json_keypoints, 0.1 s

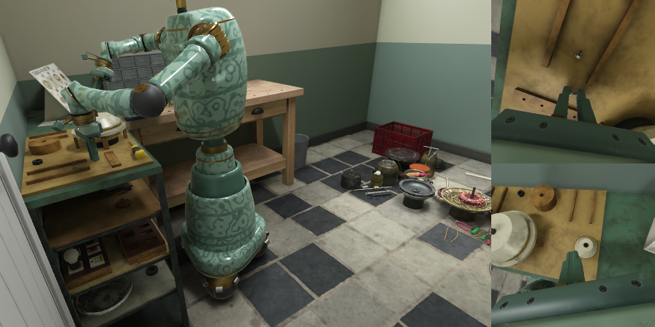R 431 -302 988, 52 24 -82, 42 -91 0, 0. L 496 132 850, 0 0 -100, 26 -97 0, 16. Base. Camera 487 1223 1237, -42 -80 -42, -87 49 -5
{"right": {"points": [368.3, -330.1, 1086.5, 426.6, -292.5, 988.1, 435.0, -310.6, 988.2]}, "left": {"points": [495.9, 132.6, 970.4, 500.2, 115.3, 850.4, 491.0, 149.7, 850.4]}, "base": [0.0, 0.0, 0.000]}

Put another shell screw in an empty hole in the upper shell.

{"right": {"points": [368.2, -329.9, 1086.6, 426.5, -292.4, 988.2, 435.0, -310.5, 988.3]}, "left": {"points": [500.4, 136.2, 970.9, 507.9, 122.1, 850.9, 492.2, 149.8, 850.9]}}
